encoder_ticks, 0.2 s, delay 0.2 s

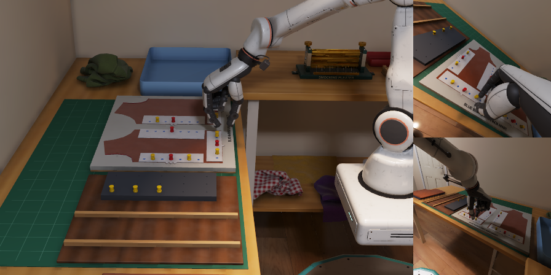R joints 34 0 122 23 39 -68, 512 -206 74, -7 0 -100, 100 0 -7, 6, tips 21 47 177, 22 86 178, 9 62 105, -14 57 94, -30 56 84. Torso joints 347. Base. Camera 562 1293 785, 0 -89 -46, -100 0 1
2436,2045,3441,2306,2497,1278,6,21,47,177,22,86,178,9,62,105,-14,57,94,-30,56,84,347,0,0,2048

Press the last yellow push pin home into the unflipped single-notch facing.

2435,2053,3448,2325,2485,1261,6,21,46,177,22,86,178,9,62,105,-14,57,94,-29,56,85,347,0,0,2048
